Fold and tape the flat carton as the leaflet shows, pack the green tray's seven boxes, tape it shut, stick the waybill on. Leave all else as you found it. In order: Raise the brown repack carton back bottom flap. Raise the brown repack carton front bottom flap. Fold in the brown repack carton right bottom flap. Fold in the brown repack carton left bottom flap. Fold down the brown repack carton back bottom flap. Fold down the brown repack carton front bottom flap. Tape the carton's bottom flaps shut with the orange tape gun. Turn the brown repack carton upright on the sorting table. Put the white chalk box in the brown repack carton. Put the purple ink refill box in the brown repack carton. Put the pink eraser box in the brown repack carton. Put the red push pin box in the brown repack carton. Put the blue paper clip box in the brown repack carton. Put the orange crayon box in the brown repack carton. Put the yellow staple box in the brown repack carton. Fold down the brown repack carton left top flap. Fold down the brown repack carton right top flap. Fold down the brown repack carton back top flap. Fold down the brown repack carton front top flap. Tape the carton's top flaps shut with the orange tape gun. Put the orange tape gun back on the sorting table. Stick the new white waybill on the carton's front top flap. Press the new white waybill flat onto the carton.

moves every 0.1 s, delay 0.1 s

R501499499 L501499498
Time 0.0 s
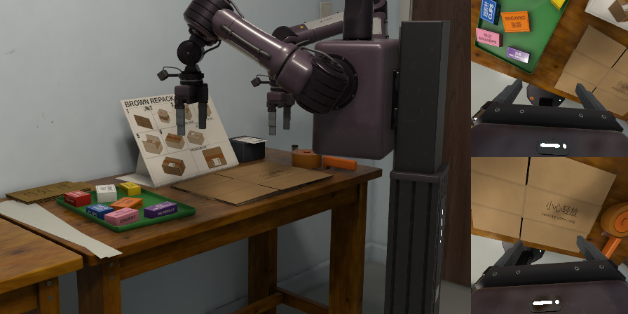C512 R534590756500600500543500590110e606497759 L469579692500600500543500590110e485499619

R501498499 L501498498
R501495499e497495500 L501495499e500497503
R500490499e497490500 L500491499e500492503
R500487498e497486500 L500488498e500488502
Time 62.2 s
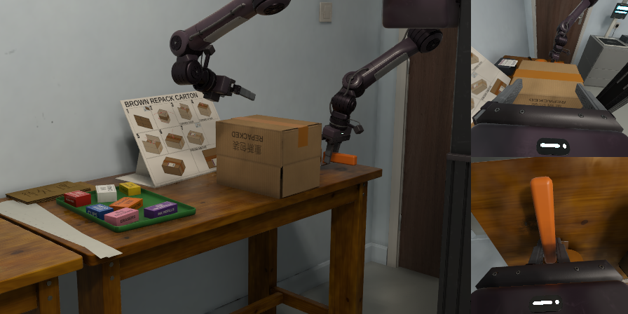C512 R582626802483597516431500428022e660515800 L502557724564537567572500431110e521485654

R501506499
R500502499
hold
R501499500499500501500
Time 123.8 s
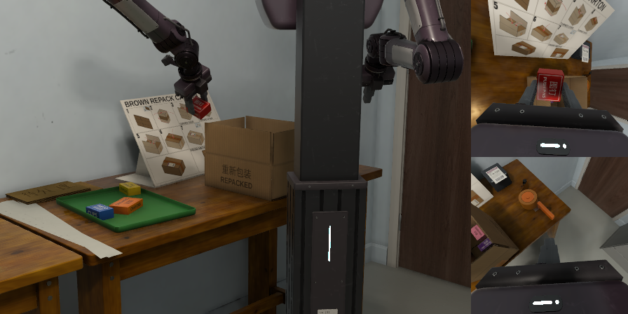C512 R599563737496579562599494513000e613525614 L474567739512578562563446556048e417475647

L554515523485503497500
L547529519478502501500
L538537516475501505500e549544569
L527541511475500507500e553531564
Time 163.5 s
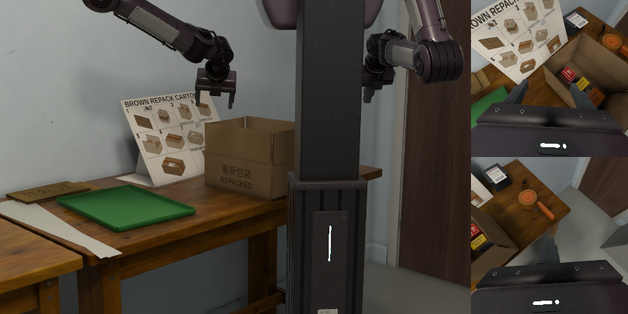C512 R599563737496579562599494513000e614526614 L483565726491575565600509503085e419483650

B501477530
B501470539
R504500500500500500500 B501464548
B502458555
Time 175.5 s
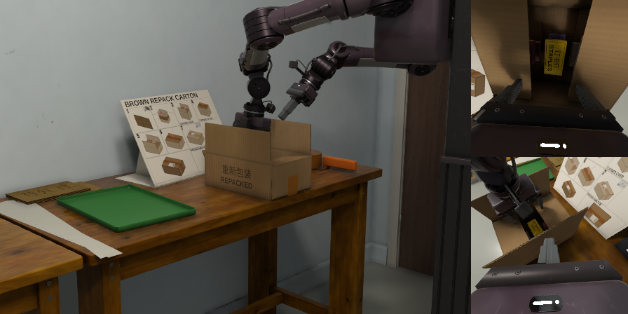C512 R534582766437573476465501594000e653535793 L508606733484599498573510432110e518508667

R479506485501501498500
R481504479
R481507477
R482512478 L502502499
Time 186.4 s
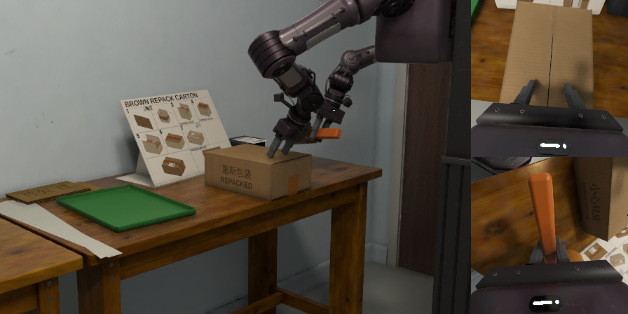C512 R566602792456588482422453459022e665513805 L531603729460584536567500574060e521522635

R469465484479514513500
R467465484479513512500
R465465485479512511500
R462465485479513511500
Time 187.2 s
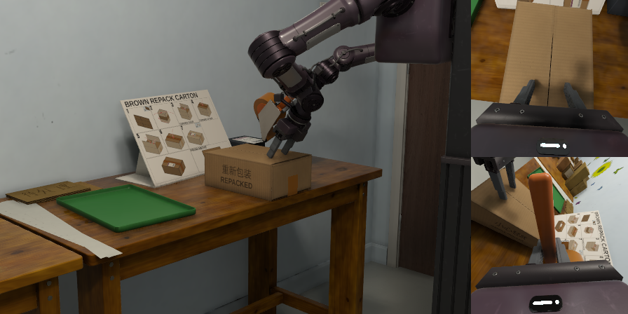C512 R533572779423547458438428532022e662520803 L531603729460584536567500574060e521522635

R451475485480502503500
R451479484481499501500
R451482484483497498500
R451484483484495496500
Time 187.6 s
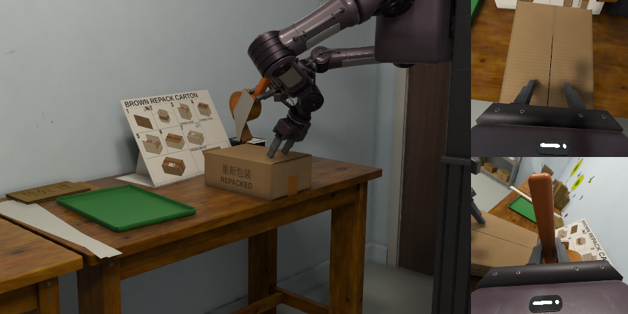C512 R511562772421531446440440554022e643529799 L531603729460584536567500574060e521522635

R453486483484495494500
R455488483485496491500
R464490485488498491500
R475492489492500494500
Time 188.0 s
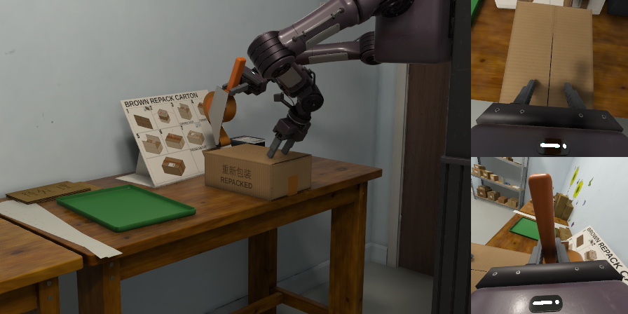C512 R490557765429524434430463561022e615525792 L531603729460584536567500574060e521522635

R487497495495501496500
R496498498
hold
hold
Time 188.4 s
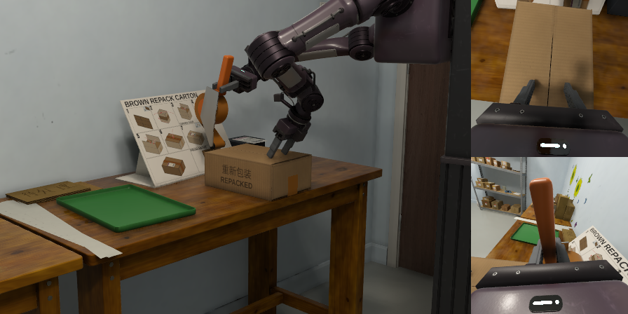C512 R484556762430523432429472564022e605522788 L531603729460584536567500574060e521522635

hold
R500506501500501500500
R500513501499501499500
R500521501498500498500
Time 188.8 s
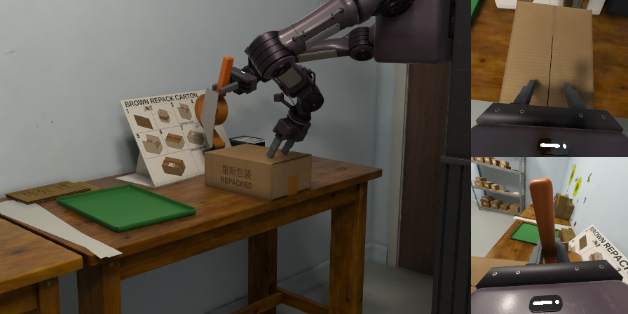C512 R484558763430523433429472565022e605522788 L531603729460584536567500574060e521522635

R499525501498500497500
R501522499499500497500
R505515496500501498500
R509508493500501499500
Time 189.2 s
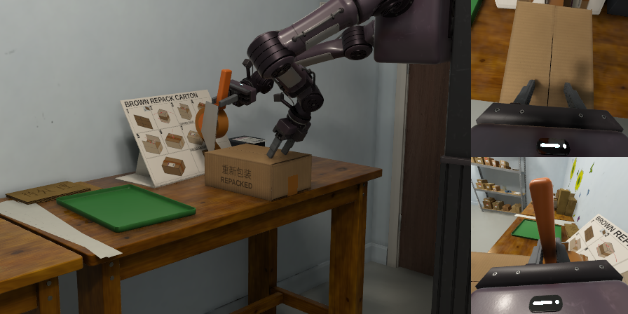C512 R484568763431524432428477565022e600521783 L531603729460584536567500574060e521522635

R512503491499500500500
R512498491
R512495490
R510489491498499498500
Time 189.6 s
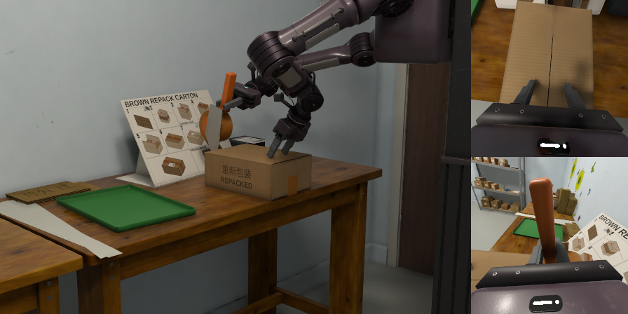C512 R488569760430524433429475566022e606526785 L531603729460584536567500574060e521522635

R508483493498499498500
R506480494
R505481495498499498500
R503483496499499499500
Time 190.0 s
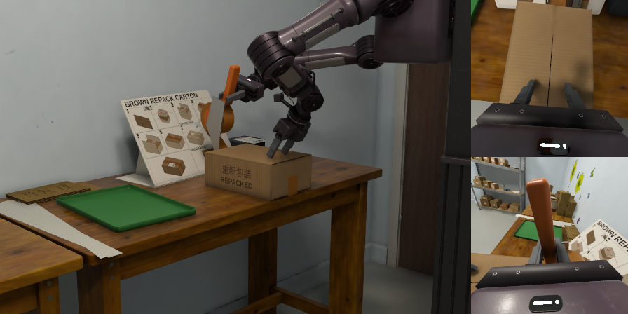C512 R489562758429524434429473566023e612528787 L531603729460584536567500574060e521522635

R502485497499499499500
R504488496499499500500
R507492493500499501500
R511497491501500502500
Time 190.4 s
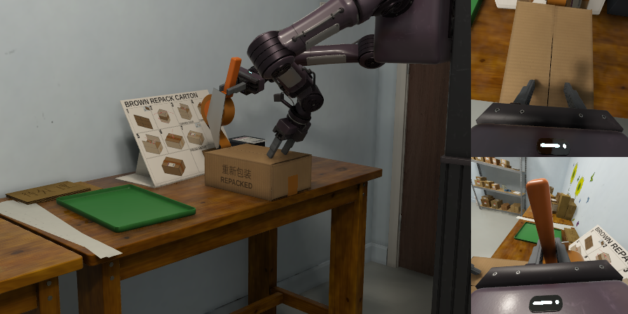C512 R490557757429524434429471565022e613528789 L531603729460584536567500574060e521522635

R514500488502500502500
R517503486502499502500
R519503483501499501500e516507503
R520504481500499499500
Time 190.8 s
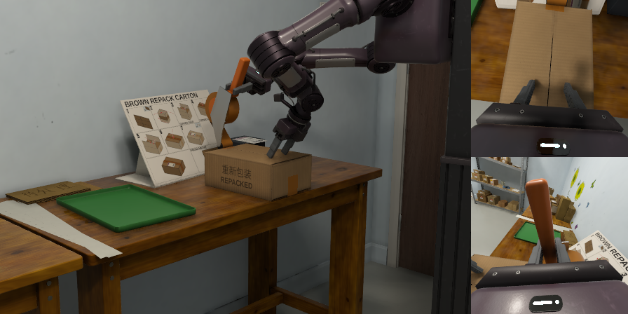C512 R496556753427523435432462563023e621532790 L531603729460584536567500574060e521522635

R521506481500499498500
R520508483500499499500
R519508484500500500500
R519508483501500500500
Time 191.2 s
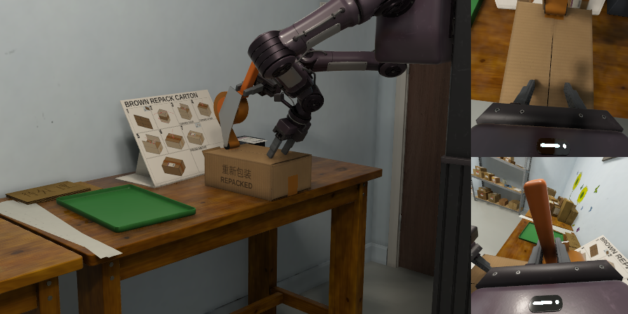C512 R504556745427522435433458561023e629536790 L531603729460584537567500574060e521522635

R519508483501500499500
R516507487500499499500
R511507491
R506506495
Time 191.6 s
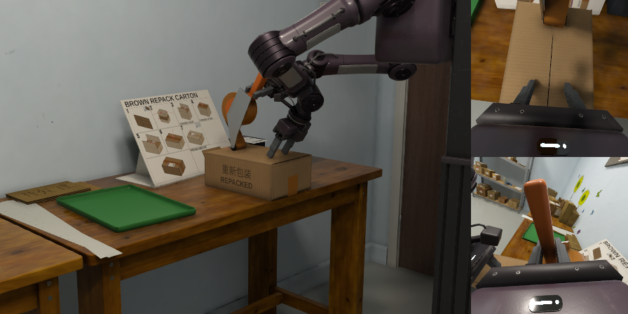C512 R511557739426521436435453560023e637538789 L531603729460584536567500574060e521522635

R503506498
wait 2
L500503498
L498497497499501499500
L489491492501504500500
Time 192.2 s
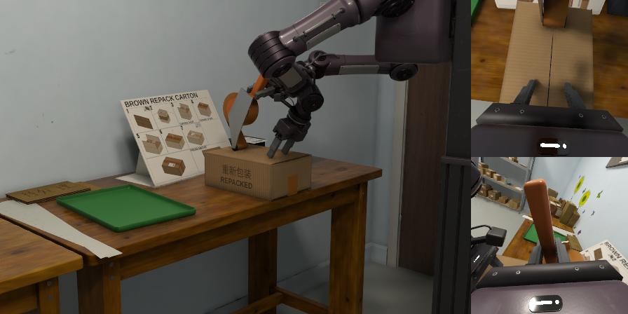C512 R511557738426521436435453560023e638539789 L531603729460584536567500574060e521523635

L478488488502506502500
L468492483503509503500e493471472
R502506499499501497500 L462497480505511504500e496469467
L459499479505512504500
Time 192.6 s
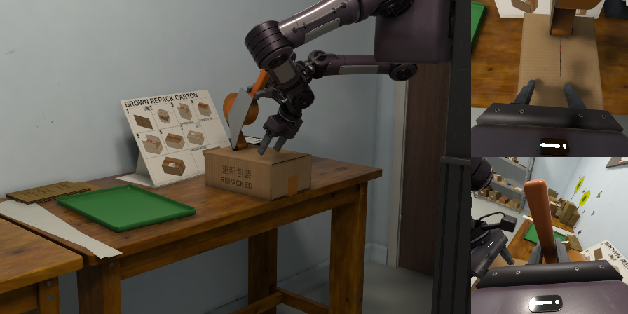C512 R511557738426521436435454560023e638539790 L522599724462583541573500568060e519514626

L462501480505511504500
R502506500 L473505485504508503500
L484509491502505502500
R505507498499500498500 L493511497
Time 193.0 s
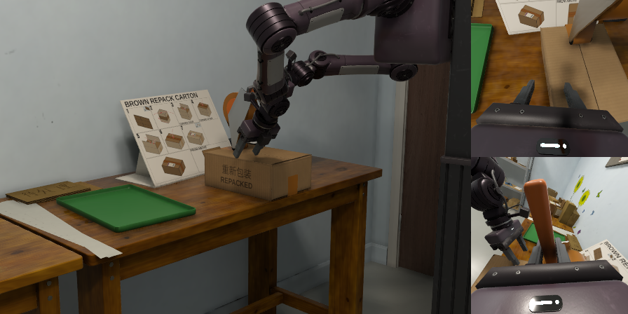C512 R511557738426521436435453560023e639539789 L506600716465577553583500556060e520506613

R510508494500500499500 L499512499
R518510486501499500500 L501510500
R524511479503499502500
R528513476504500503500
